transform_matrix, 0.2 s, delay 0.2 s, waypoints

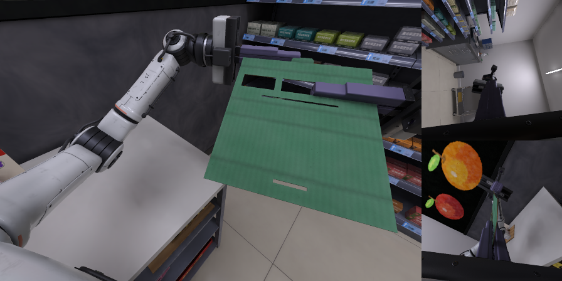R 466 -63 388, -1 100 0, 35 0 -94, 1. L 547 -12 417, 1 -100 0, 0 0 100, 0. Base. Head 19 42. Camera 149 27 518, 70 24 -67, 33 -95 0
right matrix: 0.938 0.347 -0.009 0.466 0.009 0.002 1.000 -0.063 0.347 -0.938 -0.001 0.388; gripper: 0.001
left matrix: 1.000 -0.002 0.007 0.547 0.007 0.004 -1.000 -0.012 0.002 1.000 0.004 0.417; gripper: 0.000
base: 0.000 0.000 0.000
head: 0.333 0.731

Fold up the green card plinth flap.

right matrix: 0.939 0.344 -0.003 0.473 0.004 -0.002 1.000 -0.063 0.344 -0.939 -0.003 0.384; gripper: 0.000
left matrix: 0.862 -0.507 0.003 0.546 0.005 0.002 -1.000 -0.013 0.507 0.862 0.005 0.417
